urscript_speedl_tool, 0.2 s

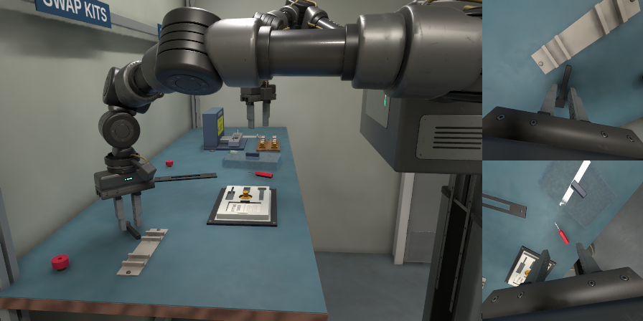R 53 172 1048, 0 100 0, 76 0 64, 51. L -249 322 662, 0 100 0, -79 0 -62, 22. Base. Camera 344, 0 27 96, 100 2 0

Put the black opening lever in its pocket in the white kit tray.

speedl(in_tool([0.000, 0.000, 0.000, 0.00, 0.00, 0.00]), a=5) # right
rq_move(136) # right
speedl(in_tool([-0.004, 0.000, 0.020, 0.00, 0.00, 0.00]), a=5) # left
rq_move(203) # left
set_base([0.000, 0.000, 0.00])
